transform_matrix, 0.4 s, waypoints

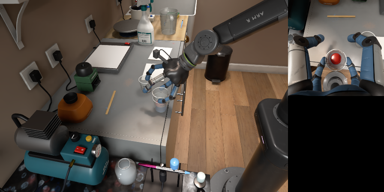R 556 58 106, 68 7 -73, -44 -76 -47, 83, tips 0 -50 147, 49 0 147, 1 49 146, -49 0 147. Camera 434 614 567, 22 -72 -66, -97 -23 -7
matrix: 0.591 -0.440 0.676 0.556 -0.642 -0.764 0.065 0.058 0.488 -0.473 -0.734 0.106; gripper: 0.083; thumb: 0.000 -0.050 0.147; index: 0.049 0.000 0.147; middle: 0.001 0.049 0.146; ring: -0.049 0.000 0.147

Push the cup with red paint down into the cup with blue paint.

matrix: 0.590 -0.439 0.677 0.556 -0.643 -0.763 0.065 0.059 0.488 -0.473 -0.733 0.111; gripper: 0.121; thumb: 0.000 -0.069 0.147; index: 0.069 0.000 0.147; middle: -0.003 0.074 0.146; ring: -0.073 0.003 0.146
